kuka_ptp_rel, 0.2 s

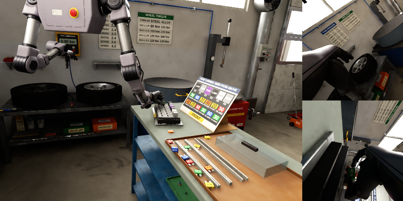R joints -14 16 60 -113 -37 82, 377 -473 71, 24 -87 -44, 97 18 18, 21, tips 15 21 109, 23 69 109, 5 45 64, -12 42 57, -28 40 51. L joints -25 5 135 0 -45 -2, 408 288 310, 47 8 -88, -88 10 -46, 96, tips 15 12 123, 26 -105 124, 5 -106 125, -16 -106 122, -40 -102 103. Torso joints 714. Base. Camera -1001 -590 508, 94 15 -29, 18 -98 5

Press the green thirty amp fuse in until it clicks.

R: GRIP(24.5)
R: SET_thumb({thumb_x 1.0, thumb_y 2.6, thumb_z -0.8})
R: SET_index({index_x 0.3, index_y -1.0, index_z 0.3})
R: SET_middle({middle_x 0.0, middle_y -1.0, middle_z 4.0})
R: SET_ring({ring_x 0.0, ring_y -2.3, ring_z 4.6})
R: SET_little({little_x 1.1, little_y -1.2, little_z 4.3})
